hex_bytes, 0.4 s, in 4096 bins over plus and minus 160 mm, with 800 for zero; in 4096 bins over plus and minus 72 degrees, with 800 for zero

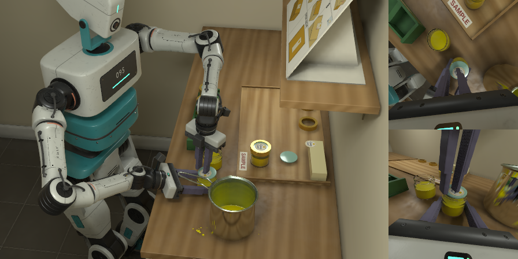R 32 1268 1335, 90 34 27, 28 0 -96, 65. L 15 1206 1345, -6 100 5, 78 8 -62, 21. Base. Camera 1290, -1 61 79, 100 1 0

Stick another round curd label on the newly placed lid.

80080080080080080093F90481E6D07E07D67B386E800800800
